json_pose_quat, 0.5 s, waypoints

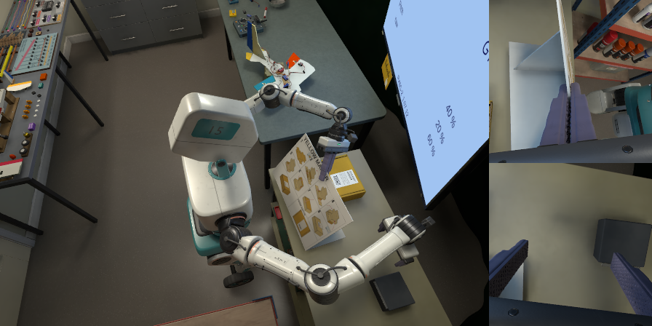R 584 -393 243, 17 -1 -98, -5 -100 0, 117. L 454 -77 292, -41 -54 -74, -87 -3 50, 3. Base. Camera 68 -508 1303, 8 51 -86, 96 -27 -7
{"right": {"position": [0.584, -0.393, 0.243], "rotation": [0.001, 0.996, -0.024, 0.087], "gripper": 0.117}, "left": {"position": [0.454, -0.077, 0.292], "rotation": [0.362, 0.716, -0.597, 0.017], "gripper": 0.003}, "base": [0.000, 0.000, 0.000]}

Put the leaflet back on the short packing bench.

{"right": {"position": [0.584, -0.392, 0.243]}, "left": {"position": [0.454, -0.092, 0.265], "rotation": [0.364, 0.713, -0.599, 0.016], "gripper": 0.000}}
